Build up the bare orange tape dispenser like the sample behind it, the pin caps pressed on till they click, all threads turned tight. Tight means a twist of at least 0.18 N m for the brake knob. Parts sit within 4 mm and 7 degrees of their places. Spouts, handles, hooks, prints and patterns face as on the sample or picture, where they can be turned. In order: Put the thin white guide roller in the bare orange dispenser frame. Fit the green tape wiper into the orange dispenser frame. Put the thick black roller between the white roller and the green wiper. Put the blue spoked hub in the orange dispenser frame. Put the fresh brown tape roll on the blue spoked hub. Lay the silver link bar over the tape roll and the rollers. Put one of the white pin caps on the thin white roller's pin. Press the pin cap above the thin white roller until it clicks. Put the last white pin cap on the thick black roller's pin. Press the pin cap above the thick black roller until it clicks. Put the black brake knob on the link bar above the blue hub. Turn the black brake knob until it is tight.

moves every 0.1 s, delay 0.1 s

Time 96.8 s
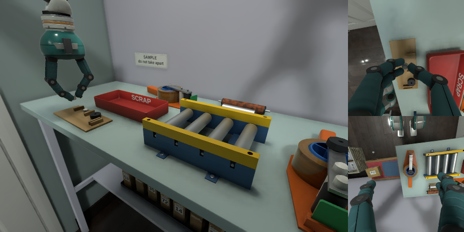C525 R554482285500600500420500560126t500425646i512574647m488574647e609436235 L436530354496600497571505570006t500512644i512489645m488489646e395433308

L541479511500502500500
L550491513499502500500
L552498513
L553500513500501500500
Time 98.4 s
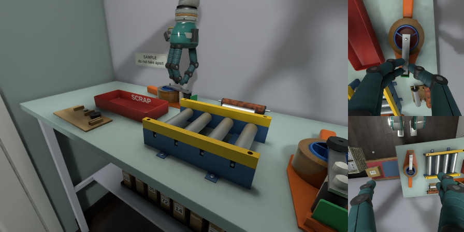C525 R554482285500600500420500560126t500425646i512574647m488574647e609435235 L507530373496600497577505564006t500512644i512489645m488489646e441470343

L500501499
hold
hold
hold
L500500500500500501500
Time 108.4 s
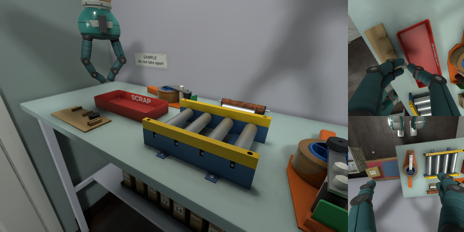C525 R554482285500600500420500560126t500425646i512574647m488574647e609436235 L462524358495600498585505553006t500511644i512489646m488488646e402447322

L552501510500496500500e532534532
L552501509500496500500e538532530
L552500509500496500500e541528526
L551501509500496500500
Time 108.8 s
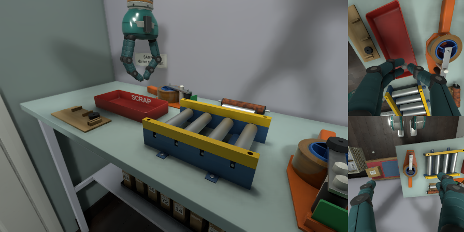C525 R554482285500600500420500560126t500425646i512574647m488574647e609436235 L488524363495600497581505559006t500511644i512489645m488488646e418461335

L551500510501496500500
L549503509501496500500
L545507508501497500500
L532512506500498500500
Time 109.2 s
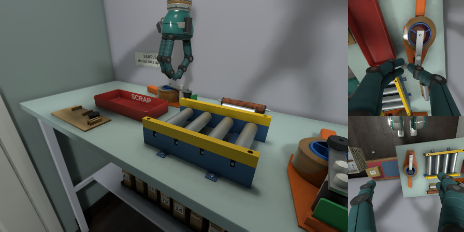C525 R554481285500600500420500560126t500425646i512574647m488574647e609435235 L509525367495600498578505563006t500511644i512489645m488488646e439469342

L517515503500499500500
L506512501501499500500
L501507501
L500503500
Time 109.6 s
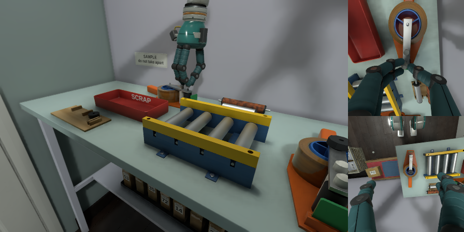C525 R554481285500600500420500560126t500425646i512574647m488574647e609435235 L511529367495600498577505564006t500511644i512489645m488488646e444472343

hold
hold
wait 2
L500500500499500499500
L500500501
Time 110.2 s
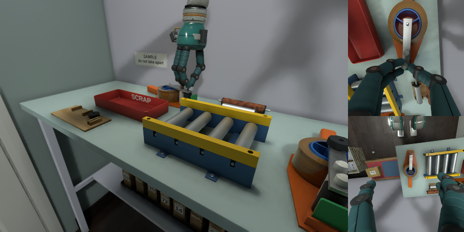C525 R554481285500600500420500560126t500425646i512574647m488574647e609435235 L511530367495600498577505564006t500511644i512489645m488488646e443472343

L500501502499500499500
hold
L500502501499500499500
L500503501
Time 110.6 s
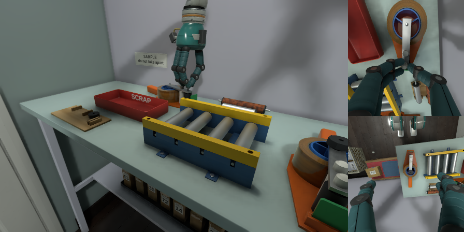C525 R554481285500600500420500560126t500425646i512574647m488574647e609435235 L512530368497600497577505564006t500511644i512489645m488488646e443472343

L500504500
L500505500
hold
hold
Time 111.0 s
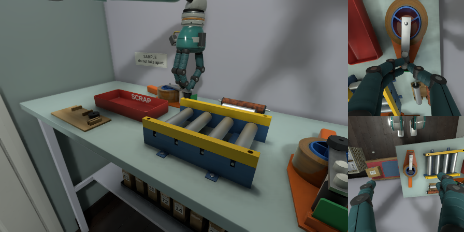C525 R554481285500600500420500560126t500425646i512574647m488574647e609435235 L512532368497600496577505564006t500511644i512489645m488488646e443473343

hold
hold
Lt500502501i500498501m500498501
Lt500505501i500496501m500496501
Lt500506501i500495501m500495501
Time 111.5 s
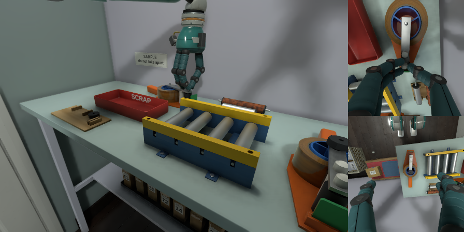C525 R554481285500600500420500560126t500425646i512574647m488574647e609435235 L512532368497600496577505564008t500513645i512488646m488487646e443473343

hold
Lm500498500
hold
hold
L499494499
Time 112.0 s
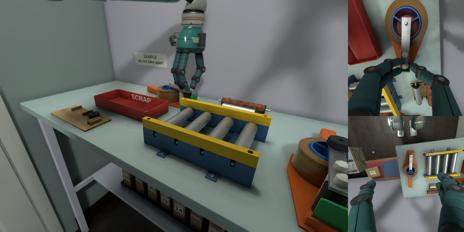C525 R554481285500600500420500560126t500425646i512574647m488574647e609435235 L512532368497600496577505564017t500517646i512484647m488484647e443473343

L498489498501500498500
L495491496505500495500
L492497493507500493500
L491499492508500492500
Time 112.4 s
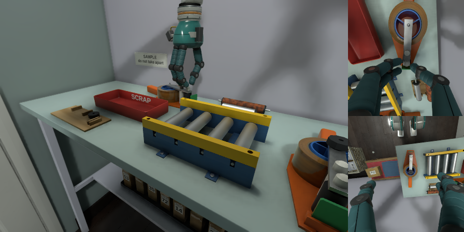C525 R554481285500600500420500560126t500425646i512574647m488574647e609435235 L510528366503600503577496564017t500517646i512484647m488484647e436471342

L491499493508500491500
L493499494506500493500
L495500495504500495500
L497500498
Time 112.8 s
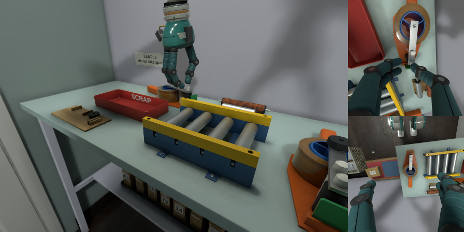C525 R554481285500600500420500560126t500425646i512574647m488574647e609435235 L507528363515598512576481562017t500517646i512484647m488484647e426468339

L499500500501500499500
hold
L500500500
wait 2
L500502500
